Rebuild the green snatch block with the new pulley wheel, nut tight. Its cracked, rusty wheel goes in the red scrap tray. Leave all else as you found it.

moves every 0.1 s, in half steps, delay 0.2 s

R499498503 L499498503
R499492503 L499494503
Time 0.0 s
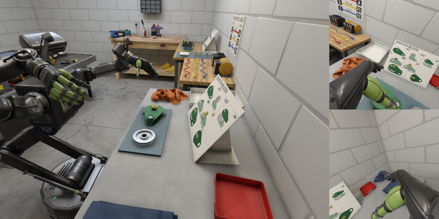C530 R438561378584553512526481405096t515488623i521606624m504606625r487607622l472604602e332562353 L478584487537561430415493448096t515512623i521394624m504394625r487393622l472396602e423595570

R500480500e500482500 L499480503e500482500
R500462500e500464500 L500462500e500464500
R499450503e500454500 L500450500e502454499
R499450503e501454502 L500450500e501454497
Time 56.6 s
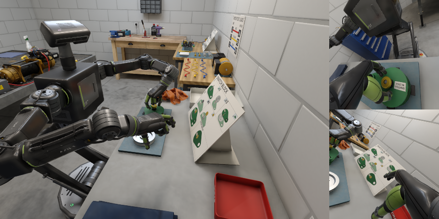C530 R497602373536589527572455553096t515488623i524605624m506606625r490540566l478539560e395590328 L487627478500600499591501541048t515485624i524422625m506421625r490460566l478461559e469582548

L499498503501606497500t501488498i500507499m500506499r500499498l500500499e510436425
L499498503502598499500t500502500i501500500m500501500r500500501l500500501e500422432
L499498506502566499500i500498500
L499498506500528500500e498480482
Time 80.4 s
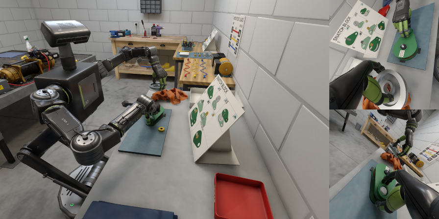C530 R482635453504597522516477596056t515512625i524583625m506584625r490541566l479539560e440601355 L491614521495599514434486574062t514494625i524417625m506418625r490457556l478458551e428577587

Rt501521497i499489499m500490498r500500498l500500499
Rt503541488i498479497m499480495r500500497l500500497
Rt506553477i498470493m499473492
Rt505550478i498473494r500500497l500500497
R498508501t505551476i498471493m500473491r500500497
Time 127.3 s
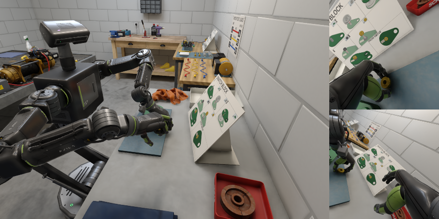C530 R497602373537589527572455553069t515505625i524589625m506589625r490540566l479539559e394589328 L498640436500600500400500497031t515477624i524431625m506431625r490460566l479461560e473566508

Lt501491498i499502499m500504498r500500498l500500498
Lt501485496i499505498m500507497r500500497
Lt502483495i499507498m500508497r500500497l501500497
Lt501483496i499508498m500509497r500500497
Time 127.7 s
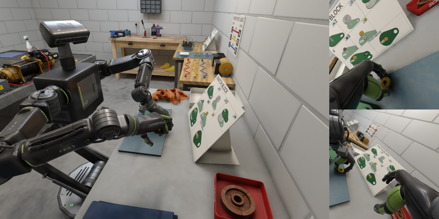C530 R497602373536589527572455553069t515505625i524589625m506589625r490540566l479539559e395589328 L499640436500600500400500497028t515476625i524434625m506433625r490460565l479461559e472566508

Lr500500497l501499497
Lt501484496r500500497
Lr500500497l500500498
Lr500499497l500500498
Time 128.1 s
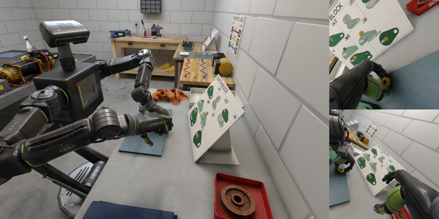C530 R497602373536589527572455553069t515505625i524589625m506589625r490540566l479539559e395589328 L499640436500600500400500497026t515475624i524434625m506433625r490460562l479461556e473566508

hold
Lr500499498l500499498
L499486503499494498500
L499464503499484498500
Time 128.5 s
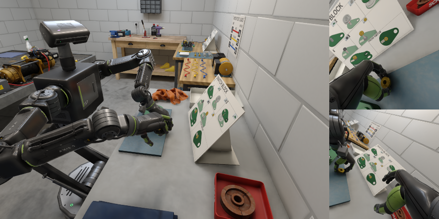C530 R497602373536589527572455553069t515505625i524589625m506589625r490540566l479539559e395589328 L499640436500600500400500497026t515475624i524434625m506433625r490459558l479460553e473566508

L498440501500474500500r500499499l500499499e489468486
L497428502500468500500e485460479
L498424504500466500500e484462477
L497430507500466500500r499499499
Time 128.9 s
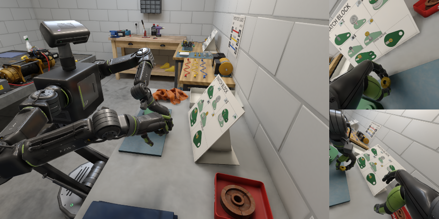C530 R497602373536589527572455553069t515505625i524589625m506589625r490540566l479539559e394589328 L499633436500600500401500486026t515475624i524434625m506433625r490459557l478459552e471563507

L497440514500464500500
L493456523500464500500
L490472532500464500500
L486488542500464500500
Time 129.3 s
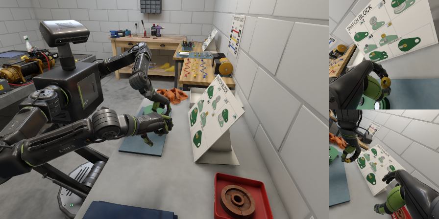C530 R497602373536589527572455553069t515505625i524589625m506589625r490540566l479539559e394589328 L498619438500600500408500461026t515475624i524434625m506433625r490458556l478458551e468556503

L486496546502464499500
L486498546502464499500e498494508
L486498546500464500500e495486510
L485498547500464500500e490478511
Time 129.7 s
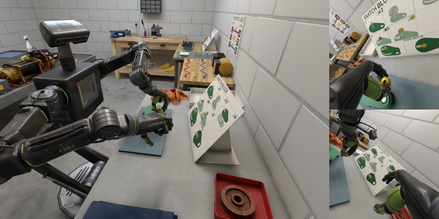C530 R497602373536589527572455553069t515505625i524589625m506589625r490540566l479539559e394589328 L496616446500600500422500438026t515475624i524434625m506433625r490457556l478458551e468554505

L485498547500464500500e490480511
L485496547500464500500e490482511
L485498547501464502500e489480512
L486498546500464500500e489480512
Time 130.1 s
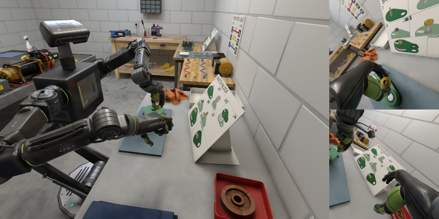C530 R497602373536589527572455553069t515505625i524589625m506589625r490540566l479539559e394589328 L493616455501600500442500419026t515475624i524434625m506433625r490457556l478458551e466550508

L486498546500464500500e491482515
L486498546500464500500e490480514
L485496547500464500500e488480515
L485496547500464500500e494490520
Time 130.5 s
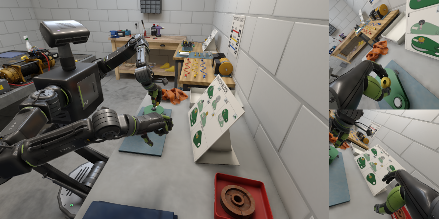C530 R497602373537589527572455553069t515505625i524589625m506589625r490540566l479539559e394589328 L490616465500600500466500406026t515475624i524434625m506433625r490457556l478458551e464546511

L486498546500464500500e498498523
L489498542501468502500
L490498530501476502500
L495498515
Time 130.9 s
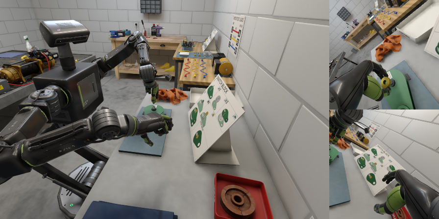C530 R497602373536589527572455553069t515505625i524589625m506589625r490540566l479539559e394589328 L487616475501600500492500400026t515475624i524434625m506433625r490457556l478458551e462543516

hold
L498498501
hold
hold
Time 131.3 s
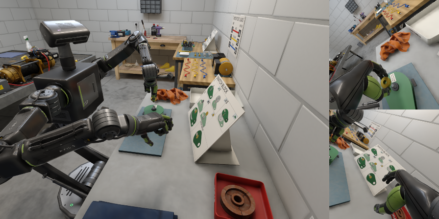C530 R497602373536589527572455553069t515505625i524589625m506589625r490540566l479539559e394589328 L486616478500600500503500400026t515475624i524434625m506433625r490457556l478458551e462543518

hold
L498518501
L498536501499500498500
L498538501
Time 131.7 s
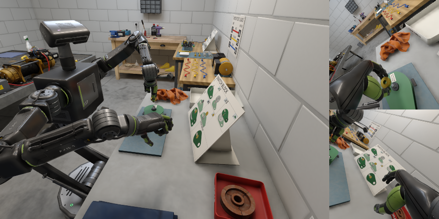C530 R497602373536589527572455553069t515505625i524589625m506589625r490540566l479539559e394589328 L486616478500600500503500400026t515475624i524434625m506433625r490457556l478458551e462543518

L498528501
L498522501
L497516502
L497508502
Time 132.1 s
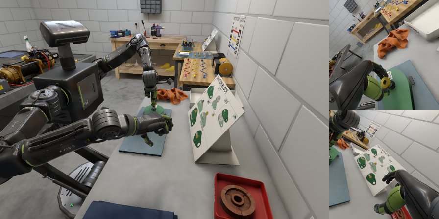C530 R497602373536589527572455553069t515505625i524589625m506589625r490540566l479539559e394589328 L486624478500600500503500400026t515475624i524434625m506433625r490457556l478458551e464547517

hold
hold
L499498503
hold
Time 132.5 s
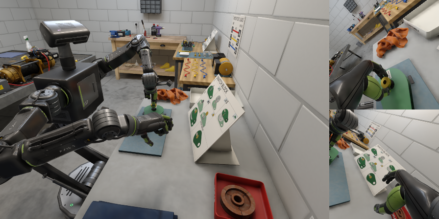C530 R497602373536589527572455553069t515505625i524589625m506589625r490540566l479539559e394589328 L486626478500600500503500400026t515475624i524434625m506433625r490457556l478458551e465548517

hold
L498504501
L498510501
L499508503
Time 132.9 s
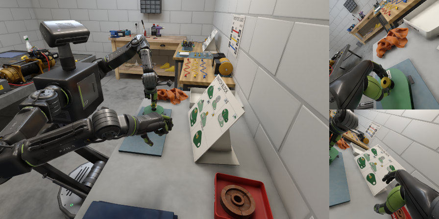C530 R497602373537589527572455553069t515505625i524589625m506589625r490540566l479539559e394589328 L486626478500600500503500400026t515475624i524434625m506433625r490457556l478458551e465548517

hold
hold
Lt501481495i499509498m499510497
L497500502500504500500t502480494r500499500
L497500502500524500500
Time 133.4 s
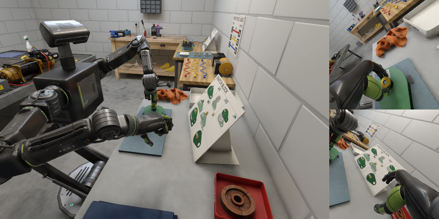C530 R497602373537589527572455553069t515505625i524589625m506589625r490540566l479539559e394589328 L486627478500600500503500400026t515475624i524434625m506433625r490457556l478458551e465549517

L497500502498548501500i498509497
L498500504498570501500t500480495i498510497e490484522
L498500504500584500500
L498500504500590500500
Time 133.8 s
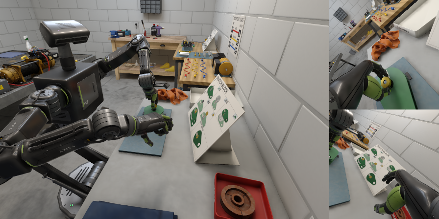C530 R497602373536589527572455553069t515505625i524589625m506589625r490540566l479539559e394589328 L486627478500600500479500402025t516475624i524434625m505434625r490457556l478458551e465548518

L497500502500592500500
L498500504500590500500e483496563
L498500504500588500500
L497500502500586500500
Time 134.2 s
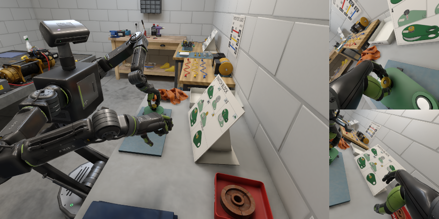C530 R497602373536589527572455553069t515505625i524589625m506589625r490540566l479539559e394589328 L486627478500600500423500436025t516475625i524434625m505434625r490457556l478458551e462545528

L498500504500582500500t498480494m501509497e475518581
L498500504500578500500
L497500502500574500500
L498500504498570501500e472526569
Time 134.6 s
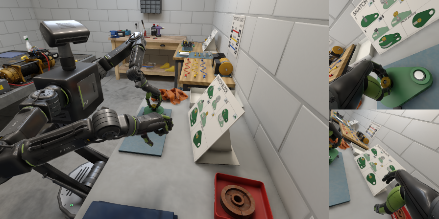C530 R497602373536589527572455553069t515505625i524589625m506589625r490540566l479539559e394589328 L486627478500600500400500493025t516475624i524434625m506434626r490457556l478458551e457547544

L498500504498566501500
L498500504500562500500e481542557
L498500504500558500500
L498500504498556501500
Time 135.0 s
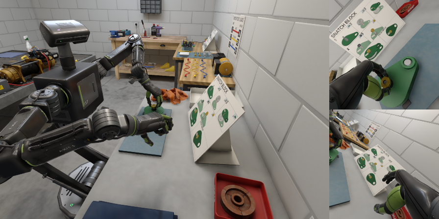C530 R497602373537589527572455553069t515505625i524589625m506589625r490540566l479539559e394589328 L486627478500600500409500542025t514474624i524434625m506433626r490457556l478458551e452552559

L498500504499556503500
L498500504498554501500
L499500503500552500500t501481495m499511496
L499500503500552500500
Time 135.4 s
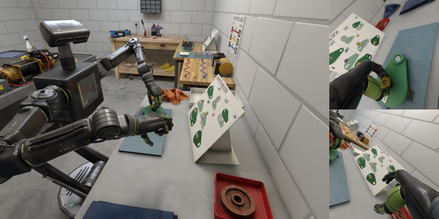C530 R497602373536589527572455553069t515505625i524589625m506589625r490540566l479539559e394589328 L486627478500600500435500576025t514474624i524434625m506433626r490457556l478458551e449559567

L499500503498552501500
L499500503498552501500
L499500503500552500500
L499500503500556500500e520522487
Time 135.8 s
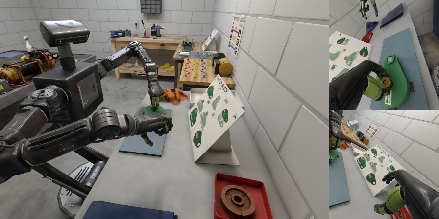C530 R497602373537589527572455553069t515505625i524589625m506589625r490540566l479539559e394589328 L486627478500600500468500595025t514474624i524434625m505433626r490457556l478458551e449564569

L499500503500558500500
L499500503500560500500
L499500503500562500500
L498500501500568500500e535516462
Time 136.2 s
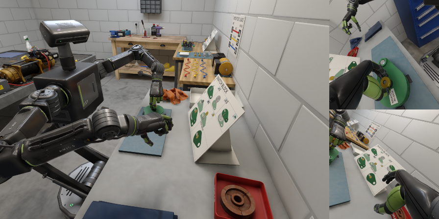C530 R497602373537589527572455553069t515505625i524589625m506589625r490540566l479539559e394589328 L486628478499600500508500600025t514474624i524434625m505433626r490457556l478458551e453570567

L498500501499572498500t502481494
L500500500499576498500
L500498500500578500500e539506438
L498498501502582499500
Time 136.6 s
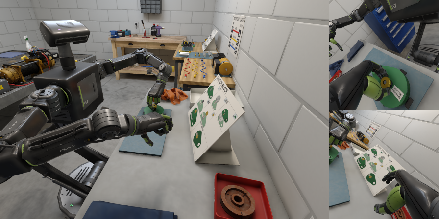C530 R497602373536589527572455553069t515505625i524589625m506589625r490540566l479539559e394589328 L486628478500600500556500583025t514474624i524434625m505433626r490457556l478458551e461574559

L498498501502586499500e534500427
L498498501500590500500e529492425
L498498501500590500500e525488426
L498498501501592497500
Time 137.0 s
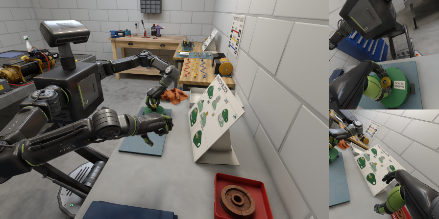C530 R497602373536589527572455553069t515505625i524589625m506589625r490540566l479539559e394589328 L486628478499600500594501535025t515475624i524435625m505434625r490457556l478458551e469575545

L498498501501590497500e514484435
L498498501502584499500e503462441
L498498501502572499500e500466455
L498498501499542498500
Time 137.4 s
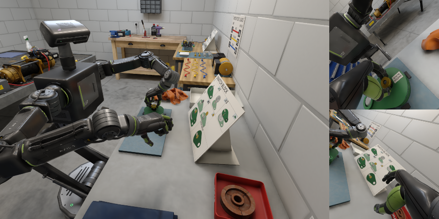C530 R497602373536589527572455553069t515505625i524589625m506589625r490540566l479539559e394589328 L486628478499600500595501469025t516475624i524435625m505434625r490457556l478458551e473573531

L499498503499516498500t499480495
hold
L498498501
hold
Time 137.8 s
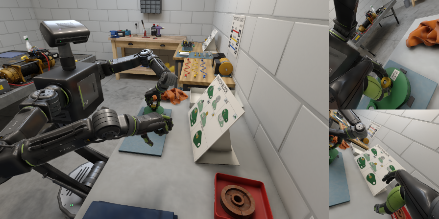C530 R497602373536589527572455553069t515505625i524589625m506589625r490540566l479539559e394589328 L486628478499600500583500445025t516475624i524435625m505434625r490457556l478458551e473569526

hold
Lt499490498i499505499m500505499
Lt500501500i500501500m500501500
Lt500502500i500498500m500498500
Lt500504500i500496500m500496500
Lt500507500i500491500m500491500r500501502l500501501
Lt499505500r500500504l500500503
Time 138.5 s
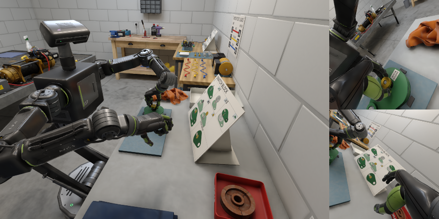C530 R497602373537589527572455553069t515505625i524589625m506589625r490540566l479539559e394589328 L486628478500600500583500445030t516477625i524433626m505432626r490457556l478458551e473569526

Lt499502500i500496500m501496500r500501504l500501503
Lt500499500r500503504l501502506
L499498503500480500500t500506500i499493500m501493500r500503504
L499498503500448500500r500502504l500500503e497502521
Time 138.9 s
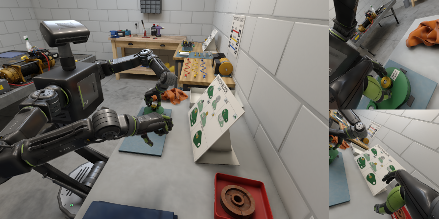C530 R497602373536589527572455553069t515505625i524589625m506589625r490540566l479539559e394589328 L486628478500600500583500445042t515482625i524425626m506425626r490458560l478459554e473569526

L499498503500418500500r500500502l501500502
L499498503500400500500r500500502e488502557
L497498502500394500500
L497498502499392498500r500499502e473494581
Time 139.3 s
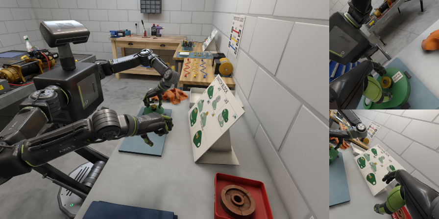C530 R497602373536589527572455553069t515505625i524589625m506589625r490540566l479539559e394589328 L486628478500600501599500486055t515488625i523418626m507418626r490460564l479461559e472570530

L497498502499392498500
L499498503499392498500e455490587
L499498503500394500500
L497498502498396501500e446478572
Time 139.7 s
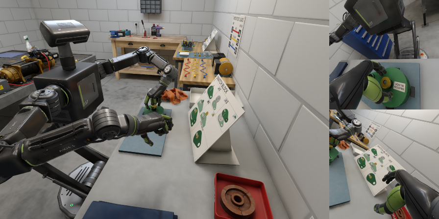C530 R497602373536589527572455553069t515505625i524589625m506589625r490540566l479539559e394589328 L486628478500600501578499562055t515488625i523418626m507418626r490460566l479461559e466569547

L497498502499398498500
L498498504499400498500e447454543
L498496501499408498500
L500496500499422498500
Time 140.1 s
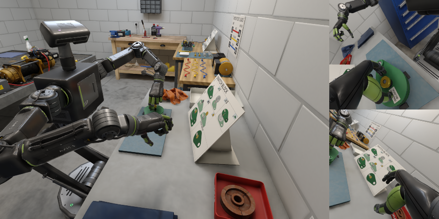C530 R497602373536589527572455553069t515505625i524589625m506589625r490540566l479539559e394589328 L486628478500600501513499599055t515488625i523418626m507418626r490460566l479461559e455564562

L499498498500430500500e467412469
L497498499498438501500e471412457
L497496502500448500500e480442468
L497496502500454500500e491472482
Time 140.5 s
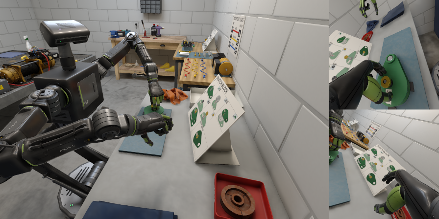C530 R497602373536589527572455553069t515505625i524589625m506589625r490540566l479539559e394589328 L486628478500600501457499590055t515488625i523418626m507418626r490460566l479461559e447549562

L499500503500454500500e503496493
L501500502500448500500e515518505
L501498502500434500500e529538505
L501496502499422498500e541546493
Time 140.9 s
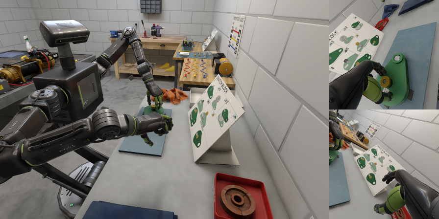C530 R497602373537589527572455553069t515505625i524589625m506589625r490540566l479539559e394589328 L486628478499600500428499570055t515488625i523418626m507418626r490460566l479461559e444541557

L500498500499410498500e548526460
L500498500500400500500
L500496500502396499500
L498498501502394499500t500495500i500505500m500505500e532470388
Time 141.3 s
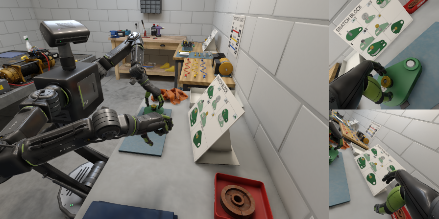C530 R497602373536589527572455553069t515505625i524589625m506589625r490540566l479539559e394589328 L486628478499600499401500516055t515488625i523418626m507418626r490460566l479461559e452549555

L498500504502392499500
L499498503500390500500t500499500i500501500m500502499
L499498503500390500500t500492499i500503499m500504498r500500499l500500499e520502415
L498498504501392502500t500497499m500503499l499500500
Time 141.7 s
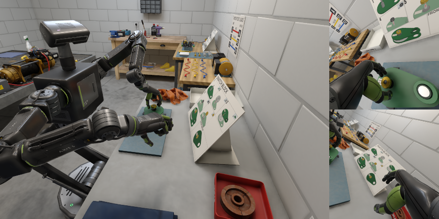C530 R497602373536589527572455553069t515505625i524589625m506589625r490540566l479539559e394589328 L486627478501600500419500441047t515485625i523422626m506422626r490460566l479461559e460544533

L497498502500396500500t500491498i500506499m500506499r500500498l500500499
L498498501500406500500t500503501i500499501m500499501r500500501l500500501
L498498501500440500500t500504501r500500501
L499498503500478500500
